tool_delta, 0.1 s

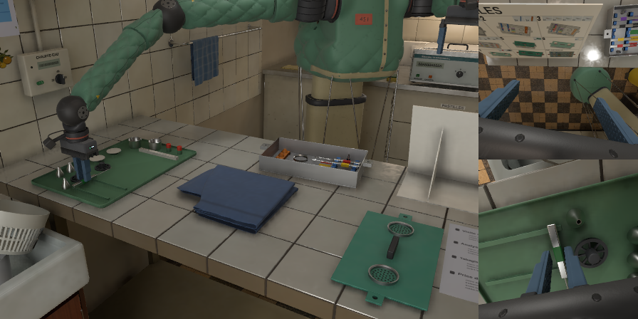R -480 556 1160, 0 100 0, -87 0 50, 20. L 627 192 1199, 0 100 0, -74 0 67, 110. Base. Camera 589, 0 40 92, 100 0 0

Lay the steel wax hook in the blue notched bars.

R500500509500500500500 L500500500 B500500500
